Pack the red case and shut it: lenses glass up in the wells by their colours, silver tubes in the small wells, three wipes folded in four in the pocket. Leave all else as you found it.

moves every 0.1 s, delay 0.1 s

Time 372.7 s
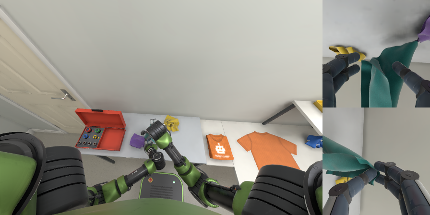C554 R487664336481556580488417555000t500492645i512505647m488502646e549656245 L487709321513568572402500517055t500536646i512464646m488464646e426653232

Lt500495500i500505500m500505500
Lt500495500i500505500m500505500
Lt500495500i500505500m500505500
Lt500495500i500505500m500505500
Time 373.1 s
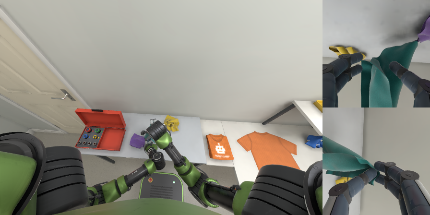C554 R487664336481556580488417555000t500492645i512505647m488502646e549656245 L487709321513568572402500517044t500531646i512470647m488470646e426653232

Lt500495500i500505500m500505500
Lt500495500i500505500m500505500
Lt500495500i500505500m500505500
Lt500495500i500505500m500505500
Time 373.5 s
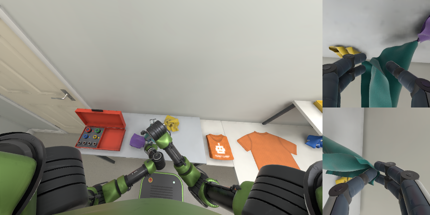C554 R487664336481556580488417555000t500492645i512505647m488502646e549656245 L487709321513568572402500517030t500524646i512476647m488476646e426653232

Lt500495500i500505500m500505500
Lt500495500i500505500m500505500
Lt500495500i500505500m500505500
Lt500495500i500505500m500505500
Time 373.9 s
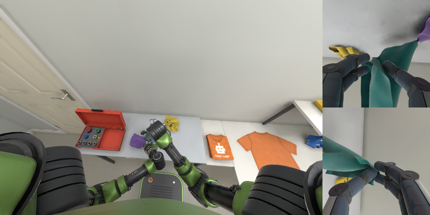C554 R487664336481556580488417555000t500492645i512505647m488502646e549656245 L487709321513568572402500517018t500518646i512482647m488482646e426653232

Lt500495500i500505500m500505500
Lt500495500i500505500m500505500
Lt500495500i500505500m500505500
Lt500495500i500505500m500505500
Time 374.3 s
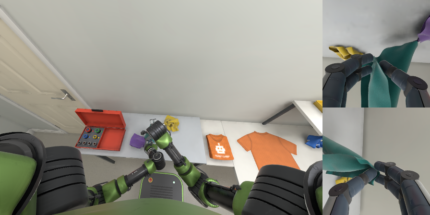C554 R487664336481556580488417555000t500492645i512505647m488502646e549656245 L487709321513568572402500517008t500512646i512487647m488487646e426653232

Lt500495500i500505500m500505500
Lt500495500i500505500m500505500
Lt500495500i500505500m500505500
Lt500494500i500506500m500505500
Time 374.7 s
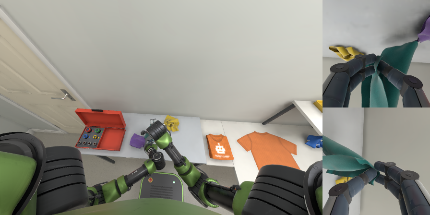C554 R487664336481556580488417555000t500492645i512505647m488502646e549656245 L487709321513568572402500517000t500506646i512493647m488493647e426653232

Li500507499m500506499
Lt500493497i500506498m500505498
Lt500484492i500513494m500513494
Lt500477487i500519491m500519491
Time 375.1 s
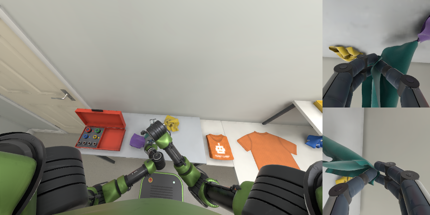C554 R487664336481556580488417555000t500492645i512505647m488502646e549656245 L487709321513568572402500517000t500506648i512494648m488493648e426653232

Lt500475485i500520489m500520490
hold
Li500519490
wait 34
R503500499 L498498500499502500500
R506500499500501500500 L495496501498504501500
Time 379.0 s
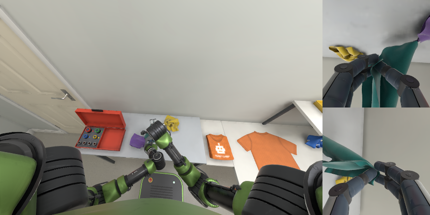C554 R487664336481556580488417555000t500492645i512505647m488502646e549656245 L487709321513568572402500517000t500504646i512496647m488495647e426653232

R510500499 L490493502496507502500
R513501499500502500500 L488490503494509503500
R516501499500502500500 L485489504493511504500
R518501500500503500500 L484488505493512505500
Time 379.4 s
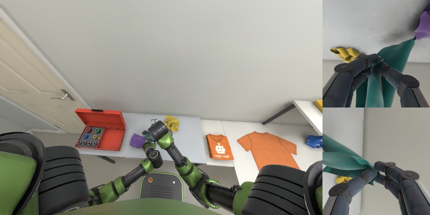C554 R490664336482557580489418556000t500492645i512505647m488502646e551656244 L484707322517572568403500525000t500504646i512496647m488495647e424652228

R520501500 L484486506493513505500
R520502500500502500500 L484485506492513505500
R519503500500503500500 L486485507493513505500
R517503500500503501500 L488486507493513506500
